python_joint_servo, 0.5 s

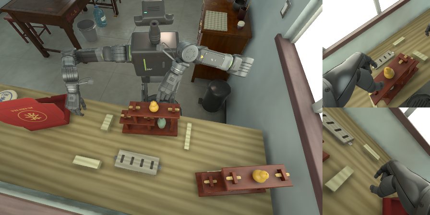R joints 140 101 -113 127 -104 79 -148, 380 -423 166, 0 0 -100, 100 -7 0, 13, tips 15 27 124, 15 66 125, 6 44 74, -10 40 66, -21 39 60. L joints 122 37 -71 110 98 -82 60, 405 29 356, -10 -22 -97, -91 42 0, 31, tips 16 -15 125, 15 -79 126, 6 -43 74, -10 -40 66, -22 -39 59. Torso joints 217. Base. Camera 827 25 947, -51 0 -86, 2 100 -1
right.servo_j([2.451, 1.759, -1.978, 2.220, -1.809, 1.376, -2.588])
right.gripper.move(0.013)
right.move_thumb(0.015, 0.027, 0.124)
right.move_index(0.015, 0.066, 0.125)
right.move_middle(0.006, 0.044, 0.074)
right.move_ring(-0.010, 0.040, 0.066)
right.move_little(-0.021, 0.039, 0.060)
left.servo_j([2.131, 0.639, -1.241, 1.918, 1.716, -1.425, 1.053])
left.gripper.move(0.031)
left.move_thumb(0.016, -0.015, 0.125)
left.move_index(0.015, -0.079, 0.126)
left.move_middle(0.006, -0.043, 0.074)
left.move_ring(-0.010, -0.040, 0.066)
left.move_little(-0.022, -0.039, 0.059)
torso.move(0.217)
base.move(0.000, 0.000, 0.000)

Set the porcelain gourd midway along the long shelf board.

right.servo_j([2.451, 1.760, -1.978, 2.218, -1.808, 1.376, -2.591])
right.move_index(0.016, 0.067, 0.126)
left.servo_j([2.141, 0.926, -1.161, 1.993, 1.871, -1.507, 0.874])
left.move_thumb(0.016, -0.016, 0.125)
left.move_index(0.015, -0.078, 0.126)
left.move_ring(-0.010, -0.040, 0.065)
left.move_little(-0.021, -0.039, 0.059)
